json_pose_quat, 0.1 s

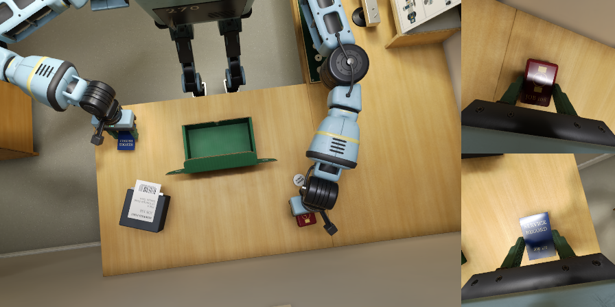R 408 -301 910, 26 -3 -96, -14 -99 0, 55. L 722 231 914, 27 1 -96, 8 -100 2, 58. Base. Camera 635 16 1827, -13 1 -99, 14 99 0
{"right": {"position": [0.408, -0.301, 0.910], "rotation": [0.008, 0.988, -0.072, 0.134], "gripper": 0.055}, "left": {"position": [0.722, 0.231, 0.914], "rotation": [0.002, 0.990, 0.041, 0.134], "gripper": 0.058}, "base": [0.000, 0.000, 0.000]}

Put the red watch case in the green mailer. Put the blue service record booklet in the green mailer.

{"right": {"position": [0.409, -0.300, 0.965], "rotation": [0.007, 0.989, -0.063, 0.135], "gripper": 0.052}, "left": {"position": [0.722, 0.230, 0.968], "rotation": [0.003, 0.990, 0.041, 0.134], "gripper": 0.054}}
